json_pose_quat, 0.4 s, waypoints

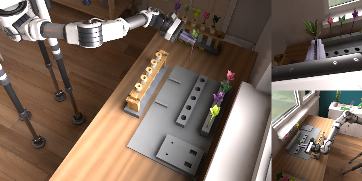R 690 617 1016, 88 40 -24, 42 -91 0, 5. Base. Camera 1271 -163 1880, -47 37 -80, 60 80 1
{"arm": {"position": [0.690, 0.617, 1.016], "rotation": [0.131, -0.771, -0.168, -0.600], "gripper": 0.005}, "base": [0.000, 0.000, 0.000]}

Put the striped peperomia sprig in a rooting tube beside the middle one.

{"arm": {"position": [0.642, 0.495, 1.078], "rotation": [0.133, -0.768, -0.175, -0.601], "gripper": 0.007}}
